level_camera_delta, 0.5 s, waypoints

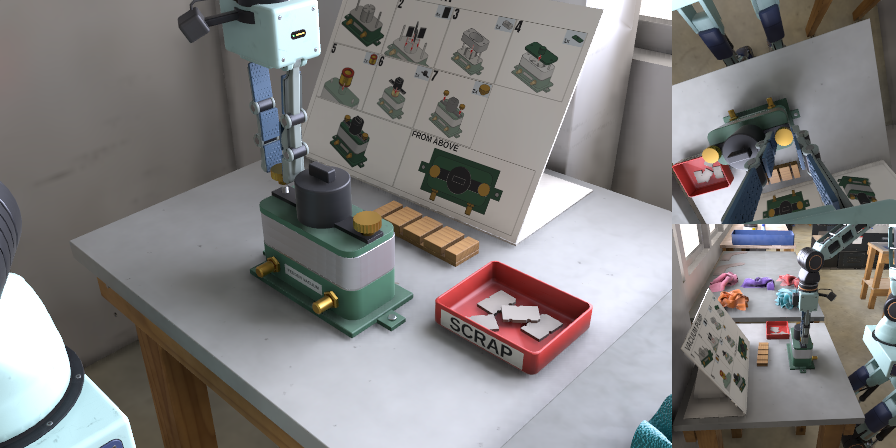R -79 365 763, 0 100 0, -66 0 75, 28. Camera 513, -2 51 86, 100 5 0

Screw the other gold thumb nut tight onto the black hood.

R500509500500500500491
